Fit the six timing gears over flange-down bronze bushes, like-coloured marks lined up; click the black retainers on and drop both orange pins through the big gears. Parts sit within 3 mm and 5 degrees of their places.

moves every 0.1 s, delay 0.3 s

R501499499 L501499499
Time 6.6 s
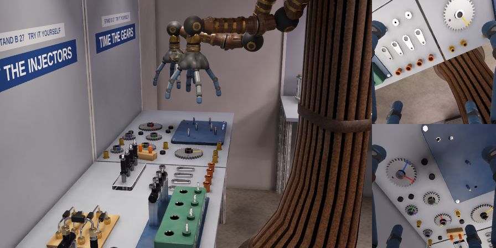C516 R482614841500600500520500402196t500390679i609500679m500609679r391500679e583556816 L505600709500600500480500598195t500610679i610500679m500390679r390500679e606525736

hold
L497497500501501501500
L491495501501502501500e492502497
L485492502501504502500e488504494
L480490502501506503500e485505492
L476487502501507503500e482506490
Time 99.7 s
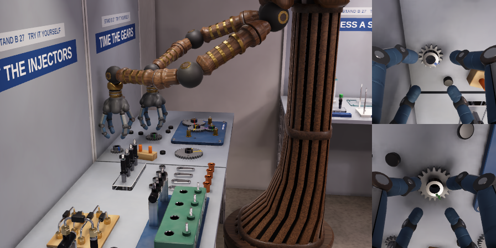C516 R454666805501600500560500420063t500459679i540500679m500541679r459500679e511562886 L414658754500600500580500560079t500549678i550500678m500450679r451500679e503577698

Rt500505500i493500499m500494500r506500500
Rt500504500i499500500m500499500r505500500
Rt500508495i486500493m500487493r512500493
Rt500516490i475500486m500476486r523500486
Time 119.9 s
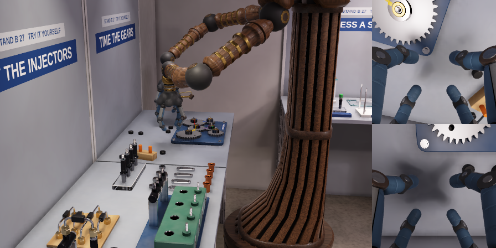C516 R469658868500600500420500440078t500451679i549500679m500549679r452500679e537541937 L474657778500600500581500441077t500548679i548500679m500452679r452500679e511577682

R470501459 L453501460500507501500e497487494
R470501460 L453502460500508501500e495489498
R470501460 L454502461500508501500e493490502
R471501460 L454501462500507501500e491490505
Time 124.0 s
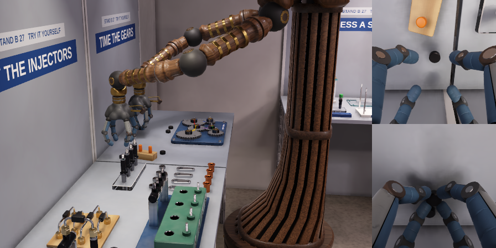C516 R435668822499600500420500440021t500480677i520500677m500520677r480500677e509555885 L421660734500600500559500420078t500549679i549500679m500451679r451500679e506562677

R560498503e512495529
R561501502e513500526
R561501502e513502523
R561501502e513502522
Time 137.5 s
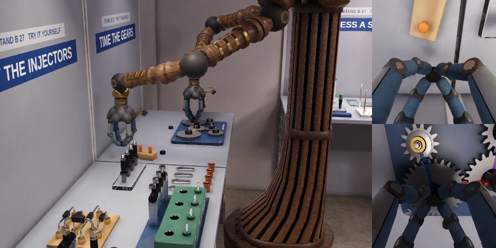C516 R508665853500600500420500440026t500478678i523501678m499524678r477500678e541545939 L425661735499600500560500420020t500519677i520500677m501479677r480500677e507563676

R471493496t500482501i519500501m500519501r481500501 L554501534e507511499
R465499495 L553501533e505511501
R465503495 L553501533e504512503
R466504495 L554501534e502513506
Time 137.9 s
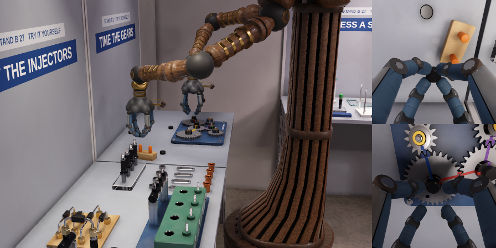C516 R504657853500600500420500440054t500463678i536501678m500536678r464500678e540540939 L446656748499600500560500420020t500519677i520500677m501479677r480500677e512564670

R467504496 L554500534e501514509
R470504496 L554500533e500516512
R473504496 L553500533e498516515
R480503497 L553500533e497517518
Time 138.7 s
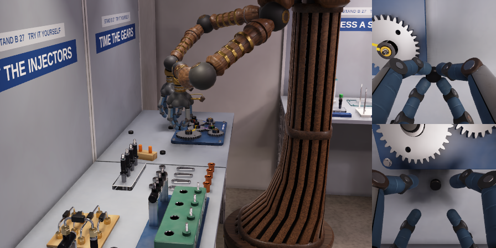C516 R476660849501600500420501440078t500451679i549501678m500549679r451500679e528543926 L492657778499600500560500420020t500519677i520500677m501479677r480500677e514576676

L553500532e498523534
R501500500 L549500530e498521534
L543500527m500536475r532498478
L531500519
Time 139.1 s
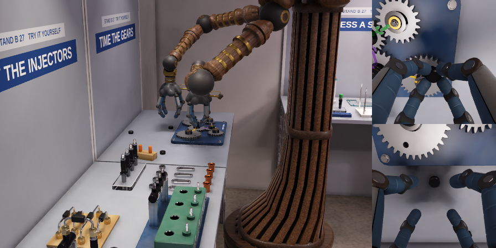C516 R475660848500600500420500440078t500451679i549501678m500549679r451500679e527542926 L516657792500600500560500420020t500519677i519499677m499479677r479501677e513585688

L519500511
L509500504t500476484i469502479
hold
L501499499
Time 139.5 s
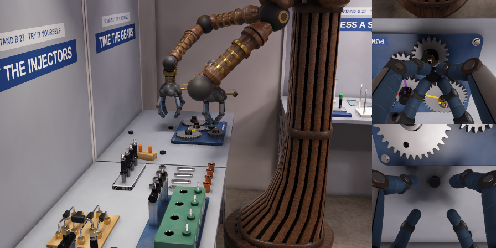C516 R475660849500600500420500440078t500451679i549501678m500549679r451500679e527543926 L534657804500600499560500420020t500519677i519499677m499479677r479501677e513593703

hold
L501499500501500500500
hold
hold
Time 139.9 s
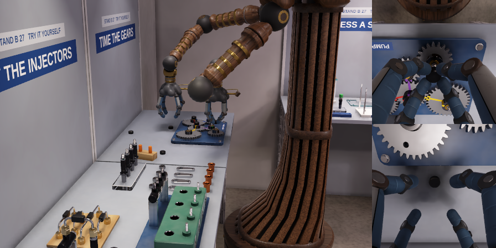C516 R475660849500600500420500440078t500451679i549501678m500549679r451500679e527543926 L536657805500600500560500420020t500519677i519500677m499479677r479500677e513594704

R500499499 Li469503479m500536475r532497478
hold
hold
hold
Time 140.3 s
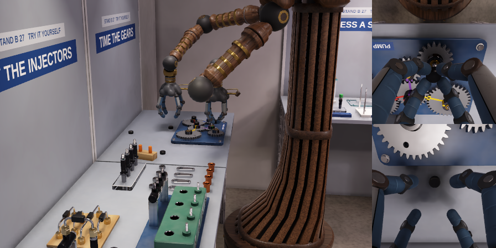C516 R475660849500600500420500440078t500451679i549501678m500549679r451500679e527543926 L536657805500600501560500420020t500519677i519500677m499479677r479500677e514594704

R501510499t500506500i495499500m500494500r505500500 L501505499
R502522499t500512500i490499500m500489500r510500500 L500511498
R502531499t500512500i489500500m500488500r511500500e499520492 L500512498
R501535499t500513500i489500500m500488500r511500500e499520491 L501509499
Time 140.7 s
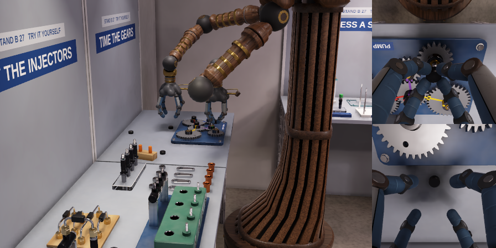C516 R475660848500600500420500440078t500451679i549501678m500549679r451500679e527543926 L536657805500600501560500420020t500519677i520500677m500479677r479500677e514594704

R501529499t500512500i489500500m500487500r512500500 L501507500
R501519500t500513500i489500500m500487500r512500500 L501506500
R501509500t500512500i488500500m500487500r512500500 L501506499
Rt500506500i488500500m500494500r512500500 L501506500
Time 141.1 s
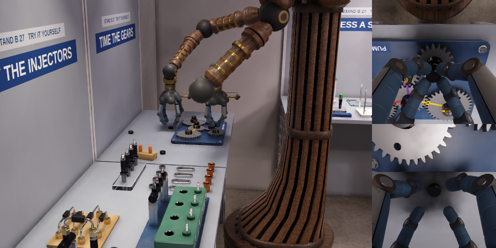C516 R475673848500600500420500440054t500464679i538500679m500538679r462500679e527551923 L536662805500600500560500420020t500519677i520500677m500479677r479500677e515595703

Rt500504500i495500500m500494500r505500500
Rt500501500i495500500m500499500r505500500 L501500500
Rt500508496i491500495m500488495r509500495
Rt500515492i481500489m500479488r519500489
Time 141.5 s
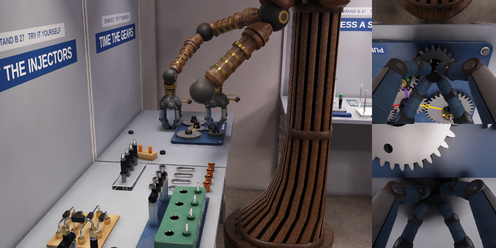C516 R475678848500600500420500440026t500478679i525500679m500524679r475500679e527554921 L536665805500600500560500420020t500519677i520500677m500479677r479500677e515596703

L501501500
Rt500512493i486500491m500482490r515500491 L501504500
Rt500511494i486500492m500483491r514500492 L501508500
L501512500
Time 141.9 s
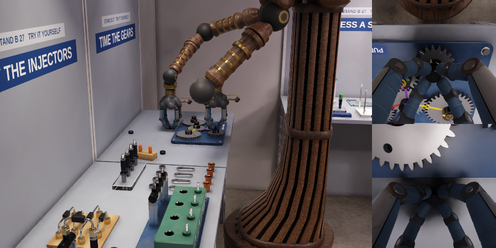C516 R475678848500600500420500440022t500480679i521500678m500522679r480500678e527554921 L536665805500600500560500420020t500519677i520500677m500479677r479500677e515596703

Rt500512493i484500491m500481489r516500491 L501515500t500476485i467500477m500535477r533501478
Rt500513493m500480489r517500490 L502515500
Ri483501491 L502513500
Rt500514492i482501490m500479488 L501508500
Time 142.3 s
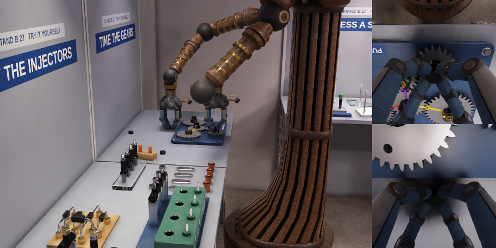C516 R475678848500600500420500440022t500481678i521500678m500522679r480500678e527554921 L536666805500600501560501420020t500519677i520500677m500479677r480499676e516596702

Rr518500489 L501503500
L502503500
Rm500478488
hold
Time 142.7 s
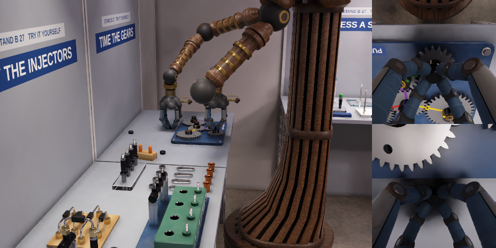C516 R475678848500600500420500440022t500481678i521500678m500522678r480500678e527554921 L536666805500600501560501420020t500519677i520499677m500479677r480500677e515596702

hold
L502500500
L501497500
L501497500
hold
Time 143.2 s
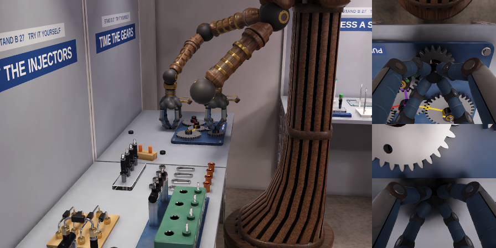C516 R475678848500600500420500440022t500481678i521500678m500522678r480500678e527554921 L536666805500600501560501420020t500519677i519499677m499479677r480500677e516596703

Rt500515492i481501489m500477487
hold
R501499500t500518490i477501487m500473484r522501487 Lt500481489i474501484m501527483r526499484
R501494500t500524485i468501479m500465476r531501479 L502499500t500494496i491500495m500510495r509500495
R501487500t500525484i467501478m500463475r532501478 L502500500t500501500i501500500m500499500r499500500
R501475499m500463474r532500478e499485505 Lt500501500i501500500m500499500r499500500
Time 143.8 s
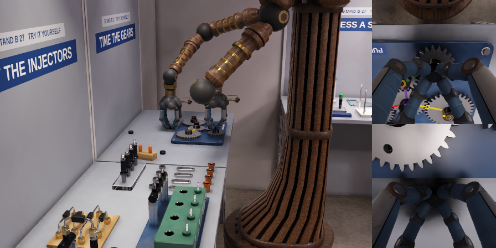C516 R475678848500600500420500440022t500481678i521500678m500522678r480500678e527554921 L536665805500600500560500420021t500519678i520499677m499479678r479500677e515596703

R502465500e499479507 L501499500t500501500i502500500m501499500r499500500
R508461501e502476511 L501493500t500502499i502500499m501498499r499500499
R517462501e506476515 L499485498t500506500i506500500m501495500r495500500
R530475503e511485517 L490479490500501500500t500514500i512500501m501488500r487500500
